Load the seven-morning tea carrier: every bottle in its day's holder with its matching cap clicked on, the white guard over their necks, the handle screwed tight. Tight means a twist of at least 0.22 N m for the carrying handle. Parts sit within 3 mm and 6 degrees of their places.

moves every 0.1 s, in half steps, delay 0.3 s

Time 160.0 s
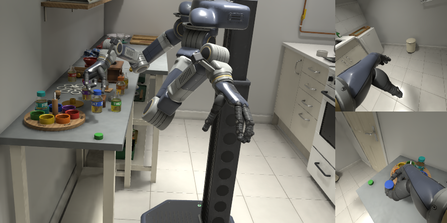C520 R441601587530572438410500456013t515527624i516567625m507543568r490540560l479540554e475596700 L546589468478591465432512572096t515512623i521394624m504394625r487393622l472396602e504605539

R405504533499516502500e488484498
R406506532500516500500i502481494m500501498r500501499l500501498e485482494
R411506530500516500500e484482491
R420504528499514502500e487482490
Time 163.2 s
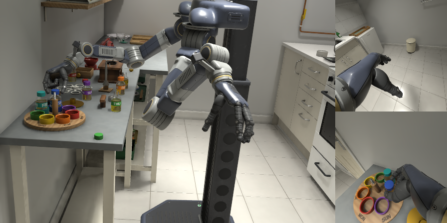C520 R398610600515572433402501479025t515519624i515575625m507544567r490541558l478541552e469590696 L546589468478591465432512572096t515512623i521394624m504394625r487393622l472396602e504605539

R500456521r500500502
R502434533502498501500e488470525
R511428554502496501500t500502500i500498500l501500503
R525442577502494501500t500509499i501491499m500500499r500500499l501500501
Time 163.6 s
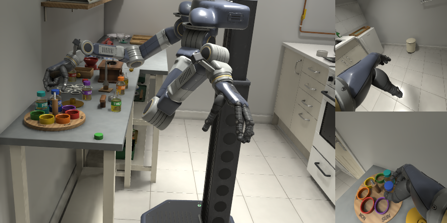C520 R398607601515572433402501479026t515518624i515575625m507543573r490541564l478539556e469589697 L546589468478591465432512572096t515512623i521394624m504394625r487393622l472396602e504605539

R536460590502494501500t500503500i500498500m499500500r500499500l501499502
R544476596503492499500t500511499i501491499m500500498r500500498l500500499e535508564
R549486597503492499500t500497501i500503501m500500501r500500501l500500501e542512563
R549492597502494501500e551518556
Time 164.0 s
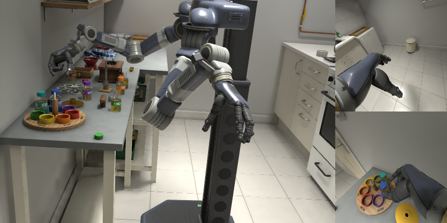C520 R401593614516573434403500476020t515522624i515571625m507544574r490541565l479540559e469586705 L546589468478591465432512572096t515512623i521394624m504394625r487393622l472396602e504605539

R549494597502494501500i499505501e554518551
R550496598503492499500
R550496598503492499500
R549496597503492499500
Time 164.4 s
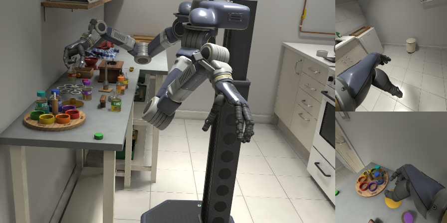C520 R411590635518575436404499472021t515522625i516572625m506543574r490540566l479539559e479589719 L546589468478591465432512572096t515512623i521394624m504394625r487393622l472396602e504605539

R549494597504492500500
R549494597502492501500e555504533
R549494597502494501500
R549496597503494499500
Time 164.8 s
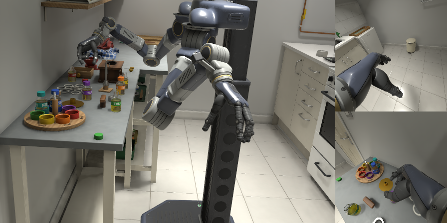C520 R421590657521576439405500467023t515520625i515573626m506543574r490540566l479539560e491593728 L546589468478591465432512572096t515512623i521394624m504394625r487393622l472396602e504605539

R549496597503492499500
R549494597503492499500e546496524
R549494597502494501500e544492523
R549494597502494501500e542490519
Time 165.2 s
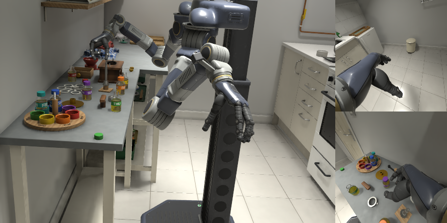C520 R432589678523578441407500463023t515520625i515573626m506543574r490540566l479539560e504594735 L546589469478591464432512572096t515512623i521394624m504394625r487393622l472396602e504605539

R549494597503492502500
R549496597504492500500
R548514585503494499500e542486519
R546540565502494501500e553494512
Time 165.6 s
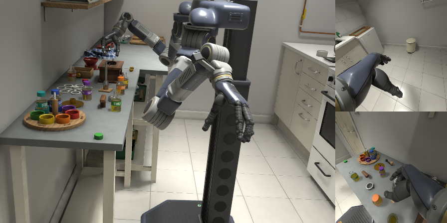C520 R442587699525579444409499459023t515520625i515573626m506543574r490540566l479539560e514594739 L546589469478591464432512572096t515512623i521394624m504394625r487393622l472396602e504605539

R538564535502494501500e546516492
R526580499503494499500e532538472
R515574481503494499500e520540470
R509552484e513528477
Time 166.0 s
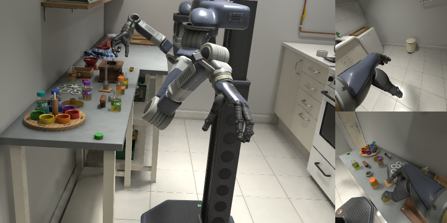C520 R452593716526580446411499455023t515520625i515573626m506543574r490540566l479539560e524592743 L546589469478591464432512572096t515512623i521394624m504394625r487393622l472396602e504605539

R505528491502500501500e510514487
hold
R503500499
hold
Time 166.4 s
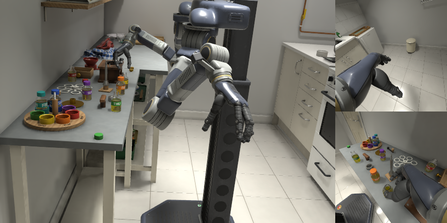C520 R455607713528580448412500452023t515520625i515573626m506543574r490540566l479539560e529599737 L546589468479591465432512572096t515512623i521394624m504394625r487393622l472396602e504605539

hold
hold
hold
R503500499
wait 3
R502512497
